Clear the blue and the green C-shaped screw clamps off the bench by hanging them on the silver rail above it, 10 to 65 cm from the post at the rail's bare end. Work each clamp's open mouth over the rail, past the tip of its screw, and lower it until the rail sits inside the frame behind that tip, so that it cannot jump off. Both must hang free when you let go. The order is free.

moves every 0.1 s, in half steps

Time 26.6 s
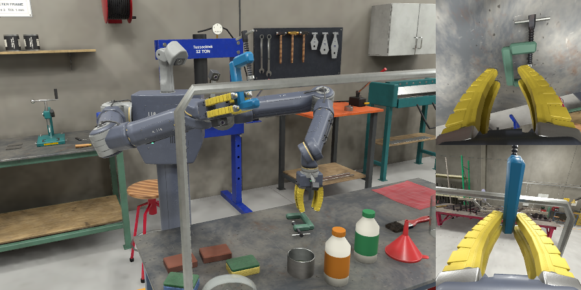C515 R514529473548474416413500450019e407570551 L584655593500600500401500489038e612558665

R514492477 L500512500
R519490470498502498500 L500518500
R519488468498502498500 L500518502
R517486469498502498500e537480511 L500520500
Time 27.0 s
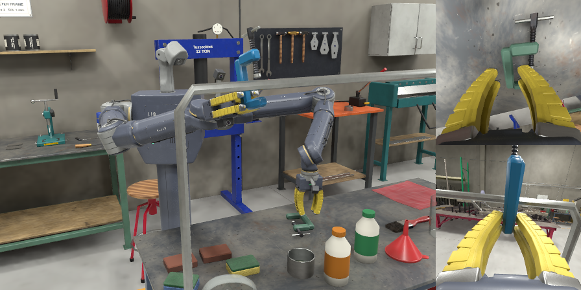C515 R517528467547472416413501451019e414568553 L584659593500600500401500489038e612559663

R517488469e535476511 L500522500
R517486473e535478513 L500524500
R515490471e537480513 L500522500
R517492473e539482516 L500520500
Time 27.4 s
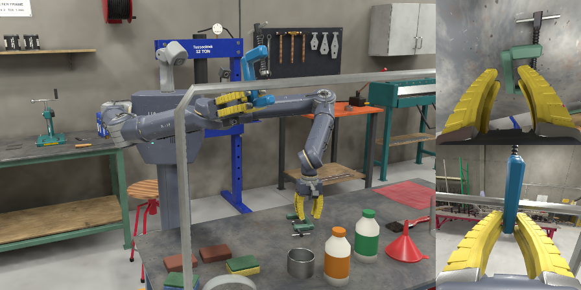C515 R521526462547472416413501451019e422563555 L584663592500600500401500489038e613560661

R515498473500500500500e541484518 L500518502
R514508477504500502500e535484515 L500516502
R512514481510500505500 L500514500
R505518488515500507500 L500514500
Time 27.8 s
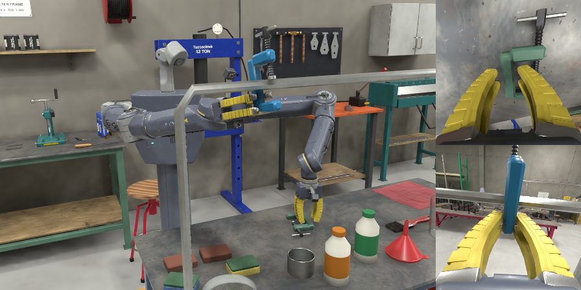C515 R524528456548477415413501451019e429560559 L584667592500600500401500489038e613562660

R502522496521500510500 L500514500
R498526500521500512500 L500512500
R500522504517500512500 L500510500
R500516504511500507500 L500508500
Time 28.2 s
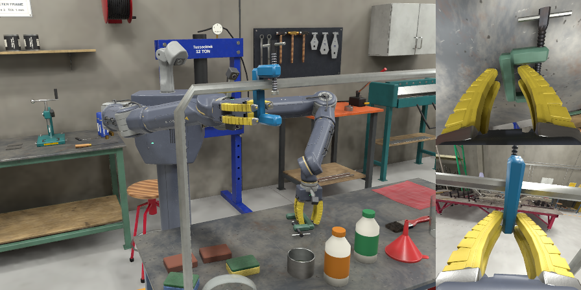C515 R524534456549492413413501451019e427556558 L584669592500600500401500489038e613563659

R498508504508500505500 L500508500
hold
R498502500
hold
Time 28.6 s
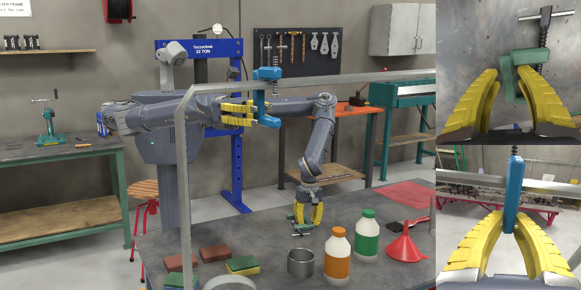C515 R523535457549496413413500451019e426555558 L584670592500600500401500489038e613563658

R500502500
R500496500
hold
hold
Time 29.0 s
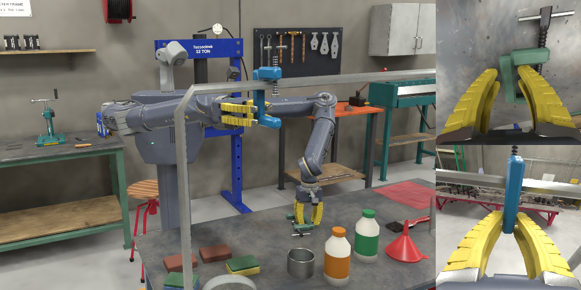C515 R523535456549496413413501451019e427554558 L584670592500600500401500489038e613563658

R500498500498500500500
R500496500500500500500
hold
hold
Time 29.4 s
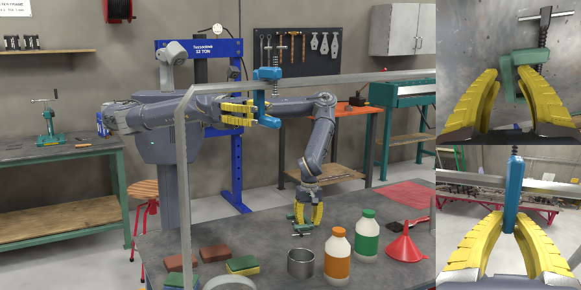C515 R523535456549497413413500451019e427554559 L584670592500600500401500489038e613563658

hold
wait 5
R500500500500500500527 L500500502500500500462
hold
hold
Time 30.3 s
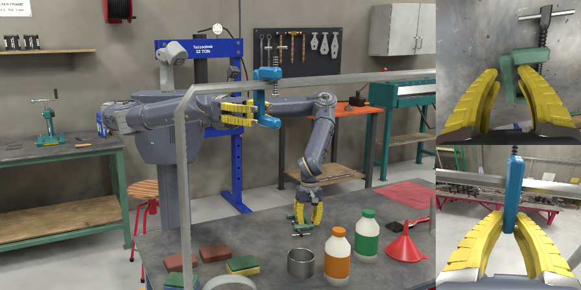C515 R523535456549497413413500451019e427554559 L584670593500600500401500489037e613563658

hold
hold
hold
R500502500
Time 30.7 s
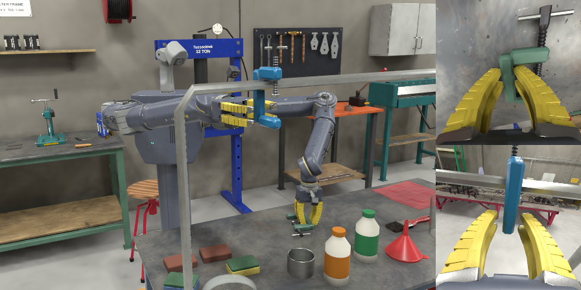C515 R523534456549497413413501451044e427554559 L584670593500600500401500489022e613563658

hold
R495502506 L500496500
R488504519 L500484500
R479506536498500500500 L498464498500498500500
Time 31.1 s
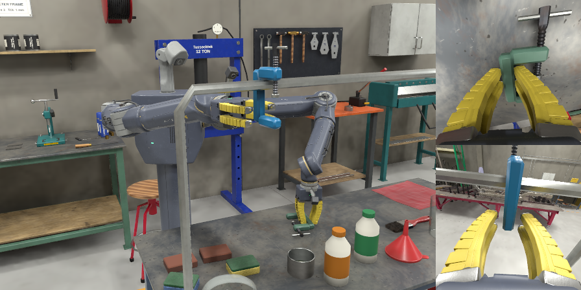C515 R522535459549497413413501451044e424555557 L584669593500600500401500489021e613562659

R473506554498500504500 L494440495500496500500
R468510567495500512500e424520475 L485420487500490502500
R466518581490502523500e424512479 L472402475502480504500
R468528589483502537500e427502483 L456400460503468508500
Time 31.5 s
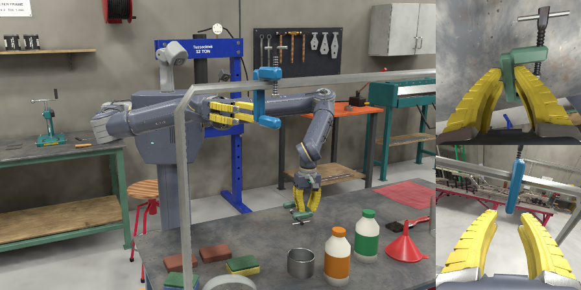C515 R515538474548497412413488452044e409560552 L581652589499600501402499478021e612559662

R471536596477502550500e435488488 L439404444505456511500
R473540598472504562500e444474493 L430410435507448513500
R473544600470504566500e458464498 L424410433507446515500
R475544602470504568500e468460501 L424410431507444515500
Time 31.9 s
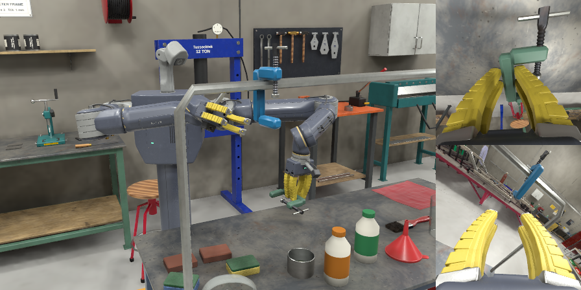C515 R510546494547499412426445461044e397556550 L566634576490599504417493444021e613565652

R474546604472506568500e480456504 L424410431507444513500
R474546604472506568500e491454507 L424410431507444513500
R474544604470506568500e501452508 L426410433505446513500
R473544602469504569500e511454511 L426410433505446514500
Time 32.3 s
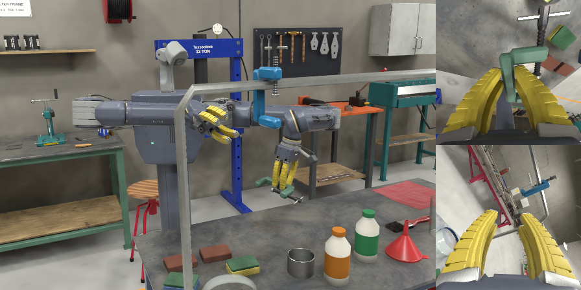C515 R504555515543501410460411480044e394547551 L551617562480598503446492416021e611573634

R475544602469506569500e521456512 L426412431505446514500
R475544602472506568500e533460513 L426412431507444513500
R474544604472506568500e545464516 L426412433505444513500
R475542592472506564500e549472517 L426410433505446513500
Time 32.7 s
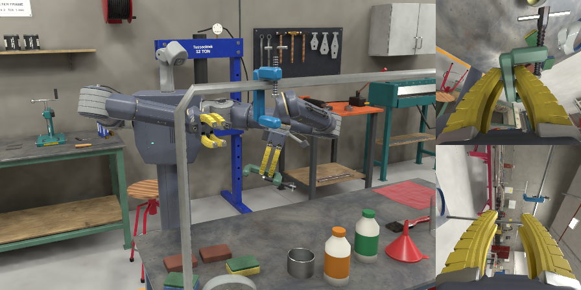C515 R498564536540502408505400500044e399539554 L536599548472596498485493401021e605575613

R483538577475504558500e553480515 L426410433505446513500
R492530547480504546500e545484514 L428412433505446513500
R501522516485504531500 L430416435503448512500
R509512491492502519500 L439424444503454510500
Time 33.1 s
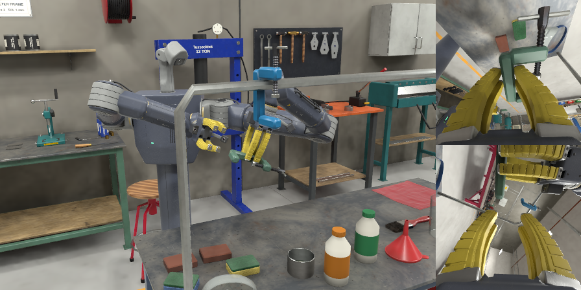C515 R497570544538500407533407513044e407536556 L521582535466594490523498403021e594574594

R510506475 L452440455503464508500
R510500479 L469458471501476506500
R507500489500500500500 L485478487
hold
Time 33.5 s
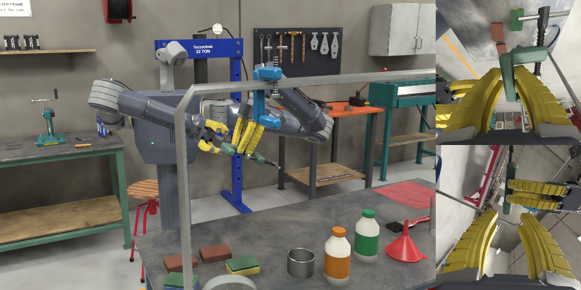C515 R499570540537500407535407514044e408535557 L515576529465593488537502407021e588571585

hold
hold
hold
R503500488504502500500 L500494500496500500500
R509500473508504501500
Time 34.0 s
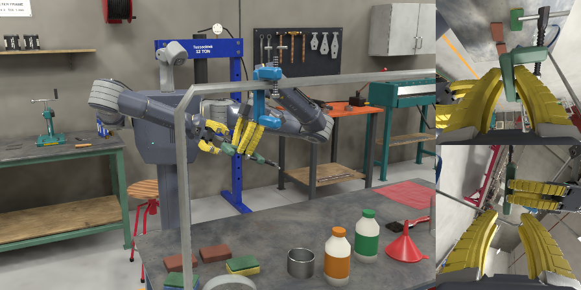C515 R499570540537501407535407513044e408535557 L515576530465593487537501407021e588571585

R514500461510504503500
R516502457508502503500e500488504
R516502459506502501500
R513502463
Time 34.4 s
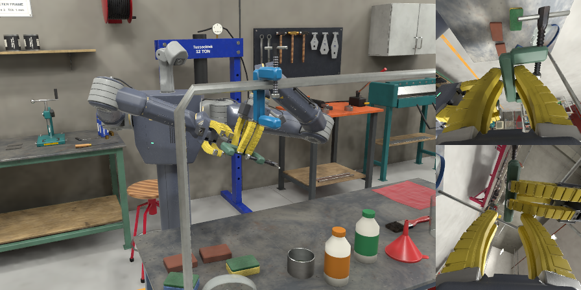C515 R502571531534507406537407507044e408533557 L515576529465593487537501407021e588571585

R513502465
R511504467
R511502473 L502494502
R508502479
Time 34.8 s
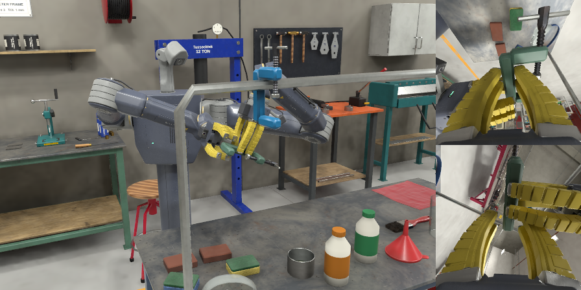C515 R505571524534507406537407506044e408534557 L515576530465593487537501407021e588571585

R503500488
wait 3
R500500500500500500460
R500500500500500500460 L500494500
R500500500500500500460
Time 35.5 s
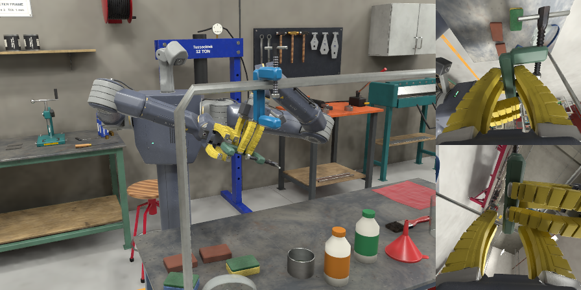C515 R505571522534507406537407506044e408534557 L515576530465593487537501407021e588571585

hold
hold
R500500502500500500463
hold
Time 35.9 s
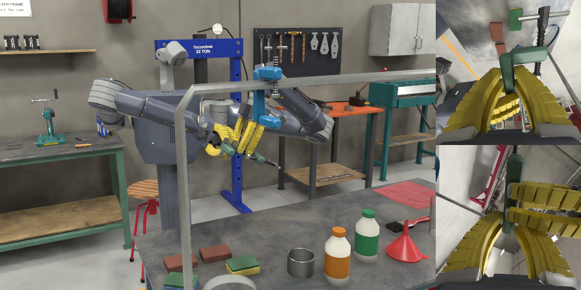C515 R505571522534507406537407506021e408534557 L515576530465593487537501407021e588571585

hold
hold
hold
hold
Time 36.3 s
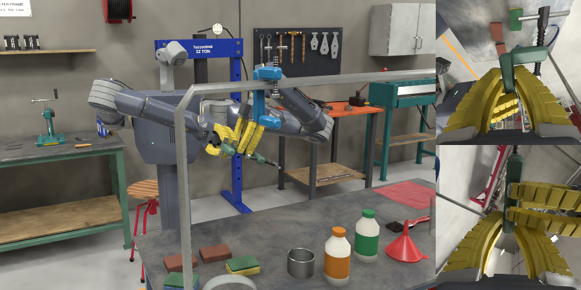C515 R505571523534507406537407506019e408534557 L515576530465593487537501407021e588571585

hold
L500500500500500500520
hold
hold
L500496502
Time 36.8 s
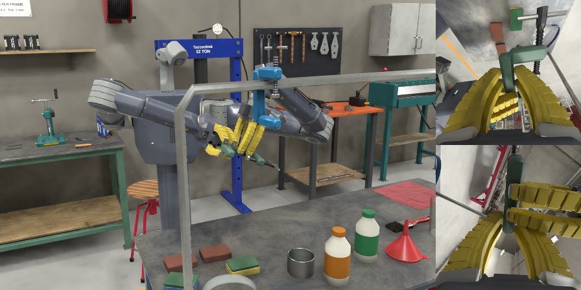C515 R505572523534508406538408506019e408534557 L515576529464592487537501407028e588571585

hold
hold
L504492502
L510474505
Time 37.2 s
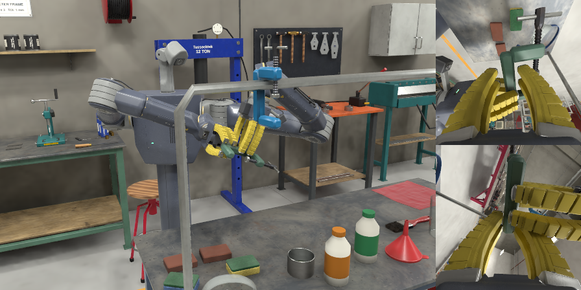C515 R505572523534508406538408506019e408534557 L515575530465593487537501407038e588571585

L519448508
L527428511
L533416513
R500494498501500494500 L533412513
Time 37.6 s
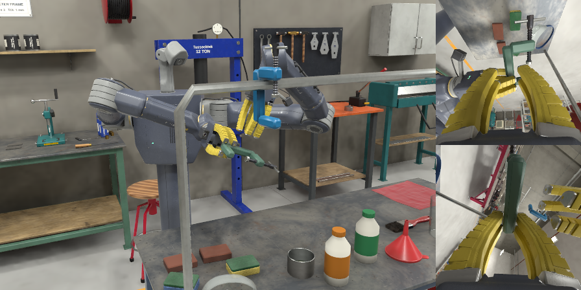C515 R505572523534508406538408506019e408534557 L521560532465593487537501407038e589562587

R499490492503498488500 L529420513
R498484482504496480500 L523438510
R495474469507496469500e467512489 L516460505
R496466457510494457500e457520486
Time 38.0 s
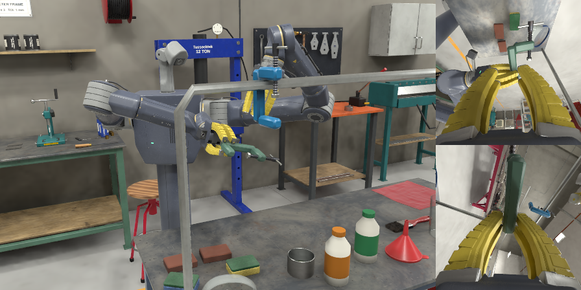C515 R505568518538507408524403502019e404536556 L526548534465593487537501407038e589552589

R494456451513492449500e451528483 L500496500
R493454447513492445500e450538481
R493454445513492443500e453542484
R493456445513492441500e459546484
